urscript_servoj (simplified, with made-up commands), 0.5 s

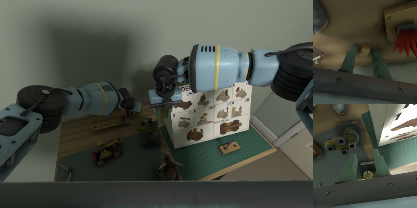R joints 101 15 -105 89 -85 77 62, 446 -33 200, -1 0 -100, 18 -98 0, 32. L joints 85 11 -122 53 84 -37 -139, 613 124 15, 38 -9 -92, 23 97 0, 32. Torso joints 519. Base. Camera 88 -1 643, 68 0 -73, -1 -100 0
right: servoj([1.7633, 0.2652, -1.8247, 1.5573, -1.4898, 1.3366, 1.0889])
right: rq_move(180)
left: servoj([1.4775, 0.1952, -2.1228, 0.9253, 1.4576, -0.6443, -2.4240])
left: rq_move(181)
set_torso([0.519])
set_base([0.000, 0.000, 0.0000])

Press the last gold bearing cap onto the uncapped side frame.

right: servoj([1.7648, 0.2761, -1.8262, 1.5683, -1.4919, 1.3350, 1.1065])
left: servoj([1.4891, 0.2014, -2.1228, 0.9430, 1.4525, -0.6496, -2.4139])
left: rq_move(255)
set_base([0.000, 0.000, -0.0001])
